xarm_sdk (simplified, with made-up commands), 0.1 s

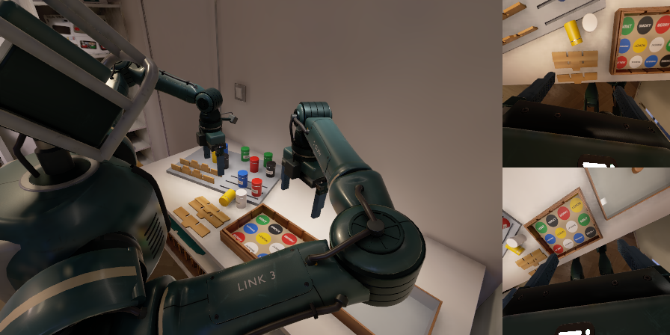R 468 -60 1117, 0 0 -100, 0 -100 0, 110. L 362 252 1080, 0 0 -100, 0 -100 0, 110. Base. Camera 128 -414 1500, 42 74 -53, 88 -48 2
right.set_servo_cartesian([467.7, -60.0, 1117.0, -179.9, 0.0, 0.0])
right.set_gripper_position(850)
left.set_servo_cartesian([362.4, 251.5, 1079.6, -180.0, 0.0, 0.1])
left.set_gripper_position(850)
base.move(0.0, 0.0, 0.0)

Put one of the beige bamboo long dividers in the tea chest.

right.set_servo_cartesian([467.6, -59.9, 1117.1, -179.9, 0.0, 0.0])
left.set_servo_cartesian([362.6, 252.6, 1079.7, -180.0, 0.0, 0.1])
base.move(0.1, -0.1, 0.0)
